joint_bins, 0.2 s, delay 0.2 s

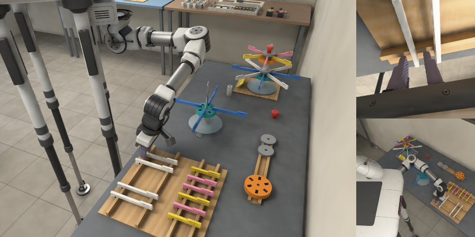R joints 33 98 103 104 70 75 -93, 253 -455 846, -20 17 -96, -62 -79 -1, 28. Torso joints 627. Base. Camera 187 -1162 1538, 21 76 -61, 96 -27 -1

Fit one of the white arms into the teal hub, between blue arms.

128 128 128 128 128 128 128 0 128 128 128 128
